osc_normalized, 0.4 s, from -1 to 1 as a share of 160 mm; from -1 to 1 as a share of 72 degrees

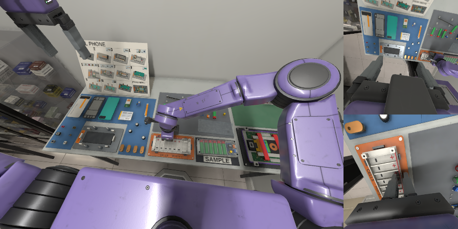R 325 49 833, 0 -1 -100, 100 3 0, 18. L 406 347 1199, 0 0 -100, 0 -100 0, 94. Base. Head 7 58. Camera 119 9 1382, 53 7 -85, 12 -99 0

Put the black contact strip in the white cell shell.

[0.007, 0.000, 0.085, 0.000, 0.000, 0.000, 0.63, 0.000, 0.000, 0.000, 0.000, 0.000, 0.000, -1.00, 0.000, 0.000, 0.000, 0.000, 0.000]
